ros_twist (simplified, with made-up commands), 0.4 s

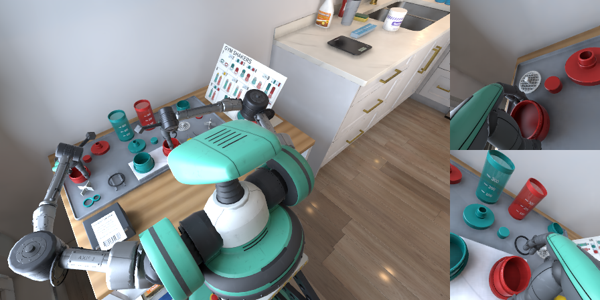R 569 -18 88, -1 -1 -100, 97 -26 0, 85, tips 15 -4 124, 23 96 126, 6 96 125, -10 41 65, -21 39 59. L 691 347 27, 1 -1 -100, -86 -50 0, 65, tips 15 -7 125, 24 -87 126, 6 -87 125, -10 -41 57, -21 -41 52. Base. Camera -116 193 786, 53 -39 -75, -61 -79 -2

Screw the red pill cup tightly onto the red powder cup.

right_twist: {linear: {x: 0.000, y: 0.000, z: 0.005}, angular: {x: 0.00, y: 0.00, z: 0.00}}
right_gripper: {position: 0.085}
right_thumb: {thumb_x: 0.000, thumb_y: 0.000, thumb_z: 0.000}
right_index: {index_x: 0.000, index_y: 0.000, index_z: 0.000}
right_middle: {middle_x: 0.000, middle_y: 0.000, middle_z: 0.000}
right_ring: {ring_x: 0.000, ring_y: 0.000, ring_z: 0.000}
right_little: {little_x: 0.000, little_y: 0.000, little_z: 0.000}
left_twist: {linear: {x: 0.001, y: 0.001, z: 0.055}, angular: {x: 0.00, y: 0.00, z: 0.00}}
left_gripper: {position: 0.050}
left_thumb: {thumb_x: 0.000, thumb_y: 0.000, thumb_z: 0.000}
left_index: {index_x: 0.000, index_y: 0.000, index_z: 0.000}
left_middle: {middle_x: 0.000, middle_y: 0.000, middle_z: 0.000}
left_ring: {ring_x: -0.001, ring_y: -0.003, ring_z: -0.002}
left_little: {little_x: -0.001, little_y: -0.002, little_z: -0.002}
cmd_vel: {linear: {x: 0.000, y: 0.000}, angular: {z: 0.000}}
